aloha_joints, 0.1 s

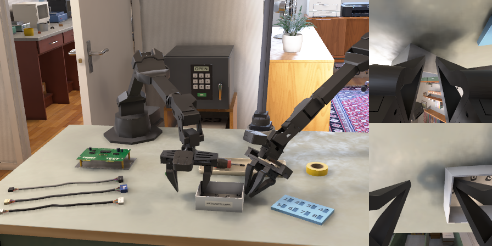R joints 42 46 56 -1 78 33, 475 -108 25, 1 -2 -100, -15 99 -2, 66. L joints 48 30 97 -21 13 26, 457 51 31, 50 -44 -74, 66 75 0, 17. Camera 1546 262 603, -89 -32 -32, -32 95 -3
[0.840, 0.515, 1.690, -0.374, 0.220, 0.459, 0.26, 0.726, 0.806, 0.981, -0.025, 1.359, 0.579, 1.00]

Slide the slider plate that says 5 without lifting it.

[0.840, 0.515, 1.690, -0.374, 0.220, 0.459, 0.26, 0.729, 0.805, 0.996, -0.025, 1.344, 0.579, 1.00]
